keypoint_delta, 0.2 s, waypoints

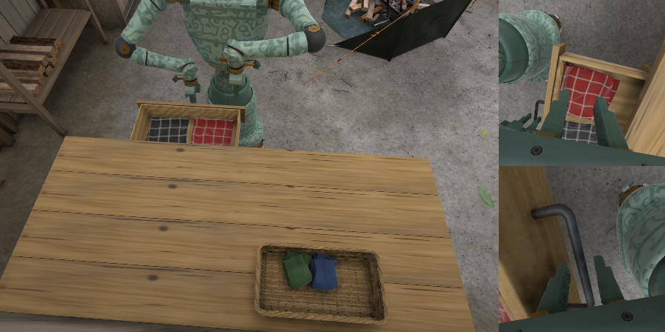R -290 1197 1038, -1 97 -23, 5 23 97, 30. L -44 936 888, 0 100 3, -6 3 -100, 31. Base. Camera 1900, 1 88 48, 100 -1 0

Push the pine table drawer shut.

R500512496500500501500500501 L500500500 B500500500
